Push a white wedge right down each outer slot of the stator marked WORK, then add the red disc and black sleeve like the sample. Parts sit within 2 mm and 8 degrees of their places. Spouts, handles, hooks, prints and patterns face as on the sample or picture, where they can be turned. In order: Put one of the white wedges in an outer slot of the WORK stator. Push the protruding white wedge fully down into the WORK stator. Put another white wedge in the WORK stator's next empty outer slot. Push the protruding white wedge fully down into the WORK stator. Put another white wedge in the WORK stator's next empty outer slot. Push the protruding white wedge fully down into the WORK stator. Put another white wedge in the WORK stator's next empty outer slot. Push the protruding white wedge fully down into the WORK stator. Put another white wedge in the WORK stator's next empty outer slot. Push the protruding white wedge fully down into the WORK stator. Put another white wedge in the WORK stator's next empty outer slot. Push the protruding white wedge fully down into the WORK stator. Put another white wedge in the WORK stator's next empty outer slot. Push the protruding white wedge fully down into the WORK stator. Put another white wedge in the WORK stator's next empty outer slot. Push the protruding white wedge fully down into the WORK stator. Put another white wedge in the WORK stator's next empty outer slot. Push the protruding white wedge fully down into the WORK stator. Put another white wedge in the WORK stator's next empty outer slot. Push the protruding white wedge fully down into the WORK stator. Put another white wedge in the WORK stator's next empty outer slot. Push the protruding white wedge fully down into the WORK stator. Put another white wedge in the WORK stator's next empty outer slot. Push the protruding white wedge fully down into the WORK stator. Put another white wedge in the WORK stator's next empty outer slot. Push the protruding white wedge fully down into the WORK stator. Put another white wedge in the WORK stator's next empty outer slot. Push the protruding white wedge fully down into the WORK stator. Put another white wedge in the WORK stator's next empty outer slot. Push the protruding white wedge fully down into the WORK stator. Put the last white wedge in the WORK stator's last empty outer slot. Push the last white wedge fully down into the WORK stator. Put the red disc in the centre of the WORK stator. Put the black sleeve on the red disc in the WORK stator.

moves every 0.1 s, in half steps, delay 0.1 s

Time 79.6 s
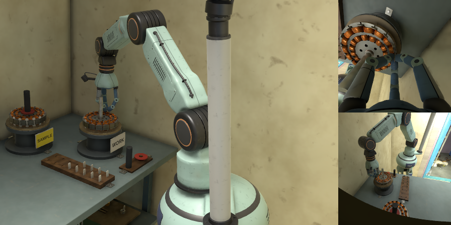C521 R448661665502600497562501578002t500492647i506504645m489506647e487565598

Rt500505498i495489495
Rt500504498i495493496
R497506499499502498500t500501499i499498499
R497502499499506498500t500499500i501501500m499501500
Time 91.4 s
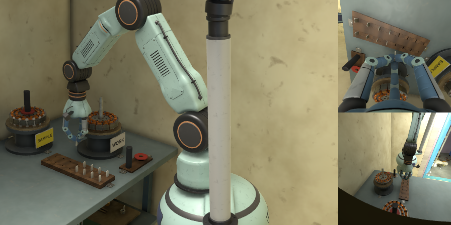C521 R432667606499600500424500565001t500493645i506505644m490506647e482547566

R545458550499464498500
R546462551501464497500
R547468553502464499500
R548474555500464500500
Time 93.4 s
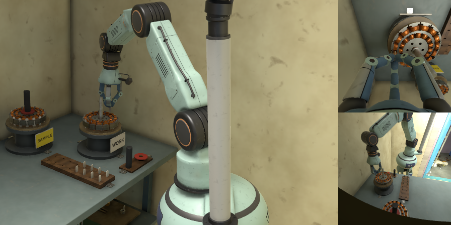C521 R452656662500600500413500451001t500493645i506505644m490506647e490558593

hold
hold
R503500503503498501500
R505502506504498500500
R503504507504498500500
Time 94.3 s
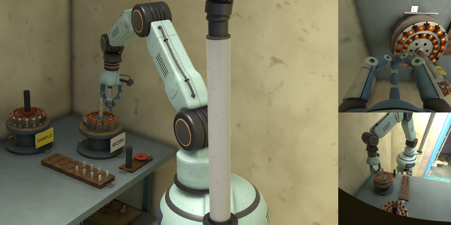C521 R453657664500600504414502450001t500493645i506505644m490506647e491558593

R499514498
R500514500
R500516500
R500518500
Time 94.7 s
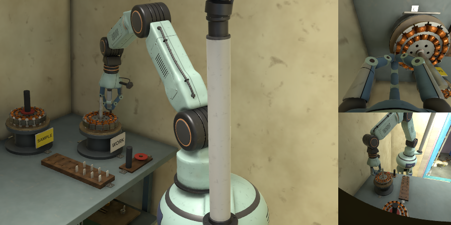C521 R453660663500600504414502450001t500493645i506505644m490506647e490559593

R500518500
Rt500500501i496496499
R500506500t500501502i497495500
R500504500t500503501i498494500
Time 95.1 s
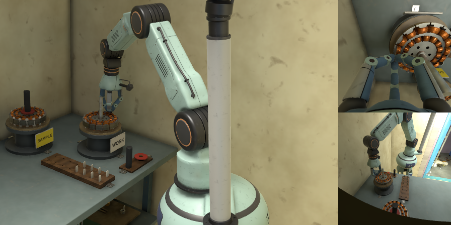C521 R453662663500600504414502450002t500493646i506505644m490506647e490559594

Ri498492499
Rt500506497i497491497
Rt500507496i496489496
Rt500505496i495494496
R501502502500498500500t500502499i499497499
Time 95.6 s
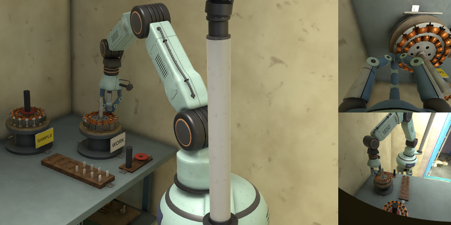C521 R453662663500600504414502450002t500492647i505504645m490506647e490559594

R501500502501494502500t500499501i501501500m499501500
R501490502502482508500t500497501i503502500m497502500
R503482501501470513500t500495500i505502500m495503500
R507478501500464513500t500490499i509504500m494503500
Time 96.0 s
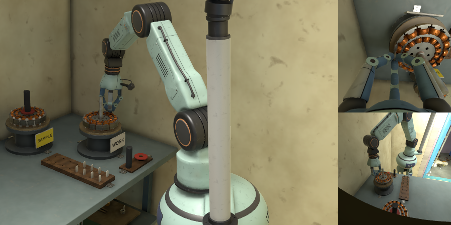C521 R453660663496600504419499442006t500490648i507506646m489507646e491558593

R512476501500464515500t500492499m497502500
R516482501500464515500t500495499i505502501
R519488502500464515500t500499500
R519494502500464515500
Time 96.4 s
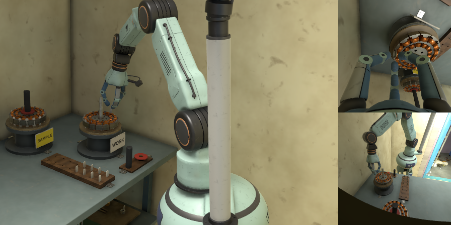C521 R455656663484599502438491422020t500482647i515509646m485509646e496554592

R516500501500466513500t500501500
R510504502501468513500
R505506502501474511500
R503508501501484506500
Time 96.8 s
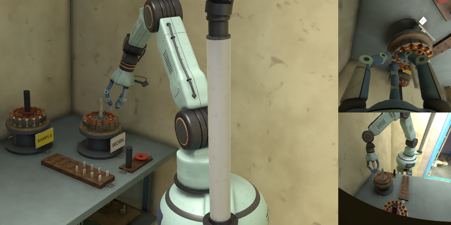C521 R458656664474597497460487409019t500482647i515509646m485509646e499554594

R503510501
R500514500
R499516498
R500518500
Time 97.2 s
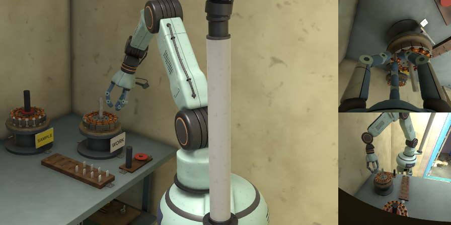C521 R458658664472596496465486407019t500483647i515509646m485509646e500555595

R502524499
R500528500
R500530500m500500502
R499530498m500499502
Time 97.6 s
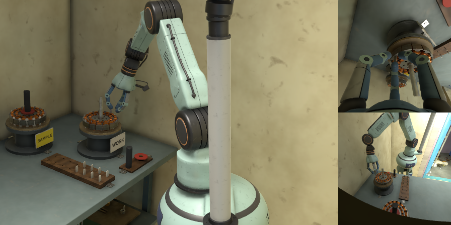C521 R458661664472596496465486407019t500483647i515509646m485510645e499556596

R499528498
R500526500m500499502
R500528500
hold
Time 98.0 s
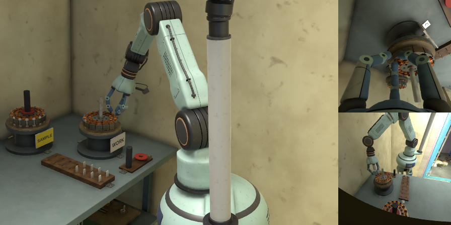C521 R458663664471596497465486407019t500483647i515509646m485510646e499557597

hold
R500508500497514495500m500498503
R502488499498528492500
R504472494500532491500m500497502
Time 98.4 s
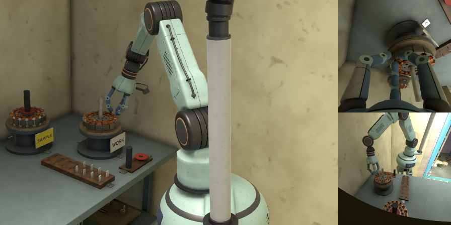C521 R458663664472596497459485410020t500483647i515509646m485510647e499557597

R508462485501534493500m500498500
R518472472499536494500m501500499
R525486460499538494500m500501498
R524494451499538494500
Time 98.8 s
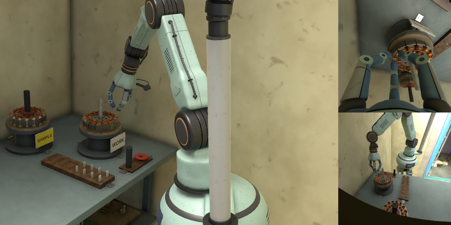C521 R462656658477597505433488426019t500483647i515509646m485508647e501548587

R519496447497538495500m500501499
R510498445497538495500
R500500447497536495500
R489500448496536495500
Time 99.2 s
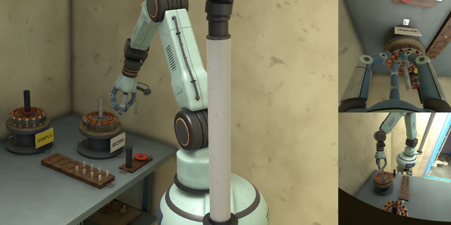C521 R464656647483598510415490448019t500483647i515509646m485509647e502542577

R483500448497538497500
R478500448497538497500
R475500450496538495500
R472500454496538495500
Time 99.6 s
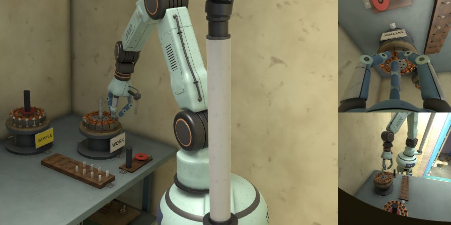C521 R461656637487599512405491471019t500483647i515509646m485509647e501540571

R470502454497538497500
R470506454497536497500
R470510454495538498500
R471516456495538498500
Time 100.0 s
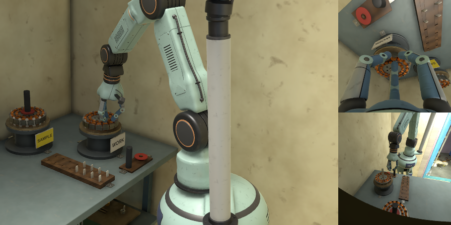C521 R454657627493599512400493499019t500483647i515509646m485509647e498539566

R472520458495538498500
R473526460495538498500
R474530463495538498500
R478534466496538500500
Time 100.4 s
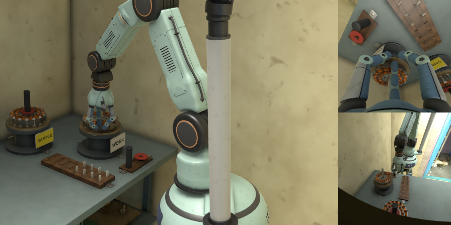C521 R448662617499600509405496531019t500483647i515509646m485509647e492541565

R478538466494538501500
R479538468494538501500
R479540470496538500500
R479540470496538502500
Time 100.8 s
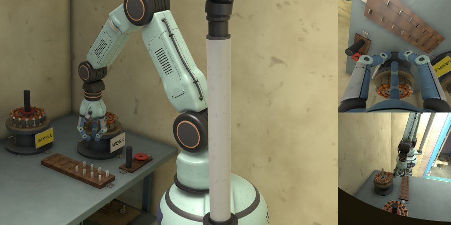C521 R443670610501600506416497554019t500483647i515509646m485509647e488544566

R481542469495538503500
R484544474495536503500
R487548482496538502500
R492552488496538502500
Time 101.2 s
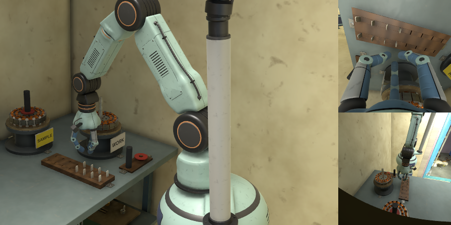C521 R439679604501600503435499576019t500483647i515509646m485509647e482549568

R497552493496534502500
R499544498496520502500
R500534500
R500518500
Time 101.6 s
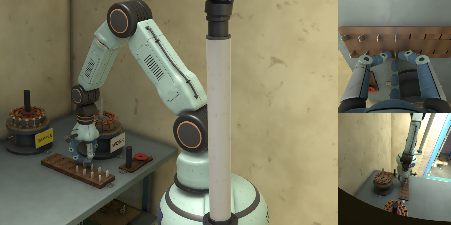C521 R439690603500600500452500588019t500483647i515509646m485509647e476555572

R500506500
hold
hold
Rt500506500i496497500m504497500
Ri495497500
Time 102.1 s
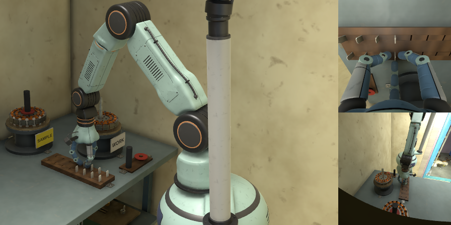C521 R439691603500600500451500587018t500484647i515509646m485509647e475556573

Rt500506500i495497499m504497500
Rt500507499i494496498
Ri493496498
Ri494496498m501500500
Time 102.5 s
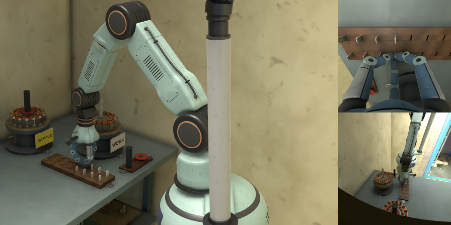C521 R439691603500600500451500587004t500492646i508505645m489506647e475556573

Rt500504499i493496497
Rt500505498i492495496
Rt500507497i492494495
Rt500507496
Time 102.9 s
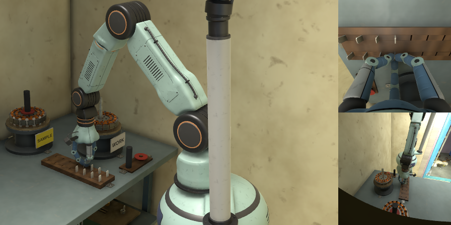C521 R439691603500600500451500587002t500493647i506505645m490506647e475556573

Rt500508496i493493495
Rt500508495i493492494
R500496500
R500480500
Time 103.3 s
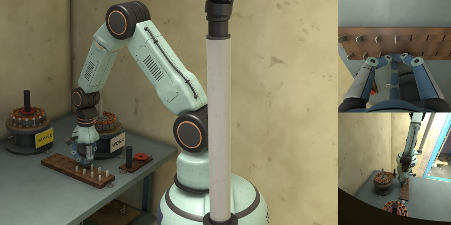C521 R439691603500600500451500587002t500493646i506505645m490506647e475556573

R501458502500496500500
R502436504500482500500
R504422509500470500500
R512418521500464500500
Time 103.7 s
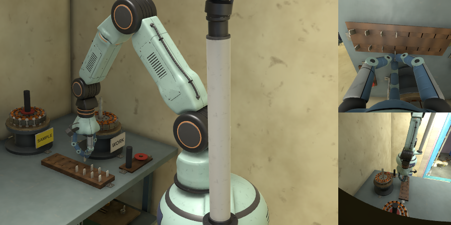C521 R439681604500600500444500583002t500494646i506505645m490506647e479551570

R520424535500462500500
R529434548500462500500
R533442557500462500500
R536448563500464500500
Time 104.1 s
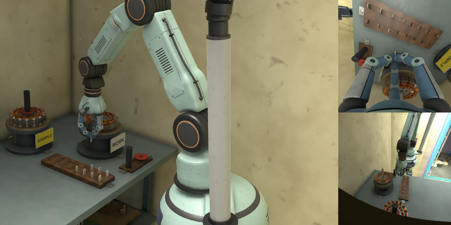C521 R445663614499600500420499561002t500494646i506505645m490506647e490543567

R539454566499464498500
R541466569501462497500
R543476573502462499500
R543488575500464500500
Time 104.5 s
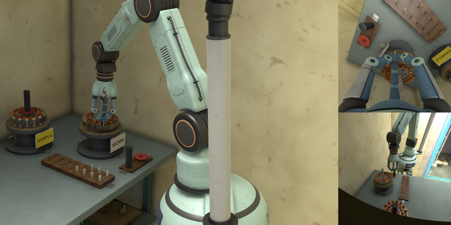C521 R453656627500600500408500539002t500494646i506505645m490506647e494542570

R543496575500464500500
R537500580502462499500
R529502581502462499500
R503504578502464499500
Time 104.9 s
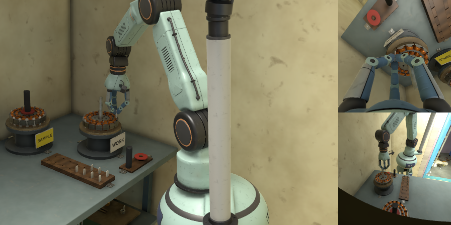C521 R462655646500600500400500508002t500494646i506505645m490506647e497546581

R480506571500466500500
R470506554500472500500
R471506533502482499500
R483504515503490501500
